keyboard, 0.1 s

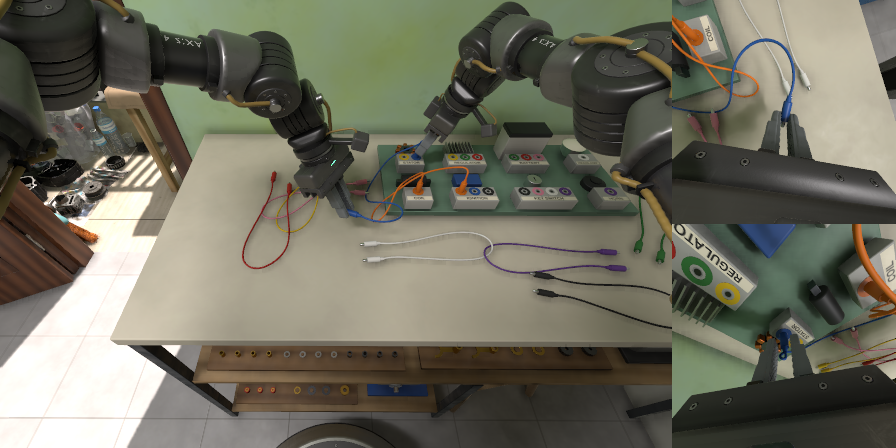R 206 455 618, -30 94 17, -50 0 -86, 19. L 17 451 417, 39 91 -17, -51 5 -86, 11. Base. Camera 535, 0 77 64, 100 0 0

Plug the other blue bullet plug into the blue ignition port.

R> d5 r18 s9 z18 L> d13 r7 s2 k3 q2 l7 x11
